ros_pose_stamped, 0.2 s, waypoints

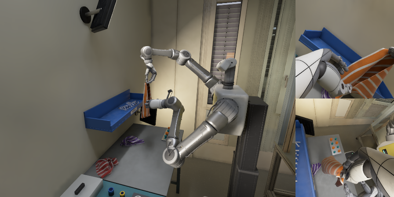R 644 -50 600, 36 30 -88, -68 -57 -47, 0, tips 19 54 132, 25 68 135, 7 58 137, -11 57 132. L 581 25 452, 48 -83 -30, -86 -51 2, 35, tips 14 -25 134, 25 -77 136, 7 -77 136, -11 -77 131. Base. Camera 216 1178 831, 31 -91 -28, -95 -32 -1
right_pose: {position: {x: 0.6442, y: -0.0504, z: 0.5999}, orientation: {x: -0.879, y: 0.411, z: -0.100, w: 0.220}}
right_gripper: {position: 0.0000}
right_thumb: {thumb_x: 0.0193, thumb_y: 0.0544, thumb_z: 0.1325}
right_index: {index_x: 0.0248, index_y: 0.0676, index_z: 0.1353}
right_middle: {middle_x: 0.0070, middle_y: 0.0579, middle_z: 0.1366}
right_ring: {ring_x: -0.0114, ring_y: 0.0567, ring_z: 0.1316}
left_pose: {position: {x: 0.5805, y: 0.0250, z: 0.4523}, orientation: {x: 0.702, y: -0.395, z: 0.510, w: 0.302}}
left_gripper: {position: 0.0354}
left_thumb: {thumb_x: 0.0144, thumb_y: -0.0250, thumb_z: 0.1341}
left_index: {index_x: 0.0247, index_y: -0.0766, index_z: 0.1359}
left_middle: {middle_x: 0.0065, middle_y: -0.0765, middle_z: 0.1356}
left_ring: {ring_x: -0.0113, ring_y: -0.0771, ring_z: 0.1311}
base: {forward: 0.0000, left: 0.0000, turn_left: 0.000}

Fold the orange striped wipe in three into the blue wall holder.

right_pose: {position: {x: 0.6491, y: -0.0584, z: 0.5957}, orientation: {x: -0.879, y: 0.412, z: -0.101, w: 0.220}}
right_thumb: {thumb_x: 0.0200, thumb_y: 0.0700, thumb_z: 0.1255}
right_index: {index_x: 0.0235, index_y: 0.0565, index_z: 0.1318}
right_middle: {middle_x: 0.0063, middle_y: 0.0487, middle_z: 0.1317}
right_ring: {ring_x: -0.0114, ring_y: 0.0566, ring_z: 0.1316}
left_pose: {position: {x: 0.5809, y: -0.0003, z: 0.4441}, orientation: {x: 0.711, y: -0.361, z: 0.523, w: 0.301}}
left_thumb: {thumb_x: 0.0142, thumb_y: -0.0247, thumb_z: 0.1342}
left_index: {index_x: 0.0245, index_y: -0.0762, index_z: 0.1360}
left_middle: {middle_x: 0.0065, middle_y: -0.0759, middle_z: 0.1349}
left_ring: {ring_x: -0.0113, ring_y: -0.0776, ring_z: 0.1312}
base: {forward: 0.0001, left: 0.0000, turn_left: 0.000}
